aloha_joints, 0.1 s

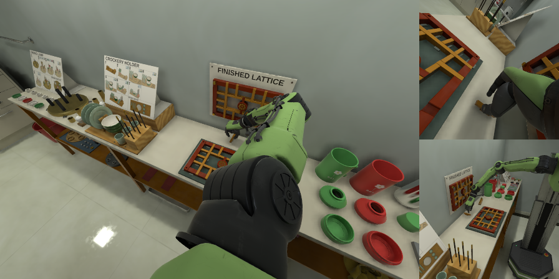R joints -51 77 54 28 73, 232 -699 61, 0 -14 -99, 100 -4 0, 11, tips 15 28 124, 15 65 126, 6 43 74, -10 40 66. Torso joints 759. Base. Head -65 48. Camera 83 -72 733, 28 -61 -74, -91 -42 0
[-0.889, 1.335, 0.950, 0.484, 1.281, 0.12, 0.015, 0.028, 0.124, 0.015, 0.065, 0.126, 0.006, 0.043, 0.074, -0.010, 0.040, 0.066, 0.759, 0.000, 0.000, 0.000, -1.134, 0.837]

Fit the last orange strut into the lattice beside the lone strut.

[-0.895, 1.340, 0.956, 0.476, 1.287, 0.12, 0.016, 0.028, 0.124, 0.015, 0.065, 0.126, 0.006, 0.043, 0.074, -0.010, 0.040, 0.066, 0.759, 0.000, 0.000, 0.000, -1.131, 0.838]
